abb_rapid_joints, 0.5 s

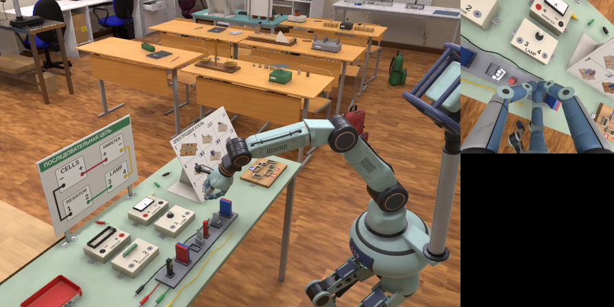R joints 13 23 67 -19 56 138, 621 -213 170, 30 -38 -88, -79 -61 -1, 1, tips 0 -9 147, 7 4 147, -7 4 147. Torso joints 120. Base. Camera 1028 917 1054, -34 -79 -51, -92 40 1
MoveAbsJ [12.9,23.4,67.5,-18.6,56.1,138.1], vmax, fine, tool0;
g_MoveTo 0.6;
Set_thumb [0.0,-9.0,146.8];
Set_index [6.8,3.7,147.0];
Set_middle [-7.1,3.9,147.0];
Set_torso [120.0];
Set_base [0.0,0.0,0.0];

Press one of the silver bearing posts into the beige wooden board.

MoveAbsJ [9.4,27.7,61.5,-19.5,61.2,143.8], vmax, fine, tool0;
g_MoveTo 39.7;
Set_thumb [0.0,-27.6,146.6];
Set_index [23.8,13.7,147.0];
Set_middle [-24.1,13.8,147.0];
Set_base [0.1,-0.1,0.0];
